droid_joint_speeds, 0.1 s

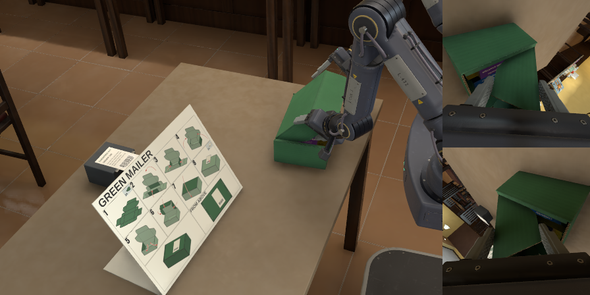R joints 16 37 -26 121 95 52 -41, 454 -266 139, 63 52 -58, -73 13 -67, 75. L joints -34 55 -17 128 -15 -47 122, 454 -32 139, 63 -52 -58, 73 14 67, 75. Torso joints 569. Base. Camera 222 1169 1093, 30 -71 -64, -94 -33 -8

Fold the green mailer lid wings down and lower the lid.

[0.18, 0.17, 0.07, 0.12, 0.38, 0.27, -0.66, 0.36, 0.00, 0.38, -0.01, 0.08, 0.19, -0.77, -0.26, 0.36, 0.001, 0.000, 0.000, 0.00]
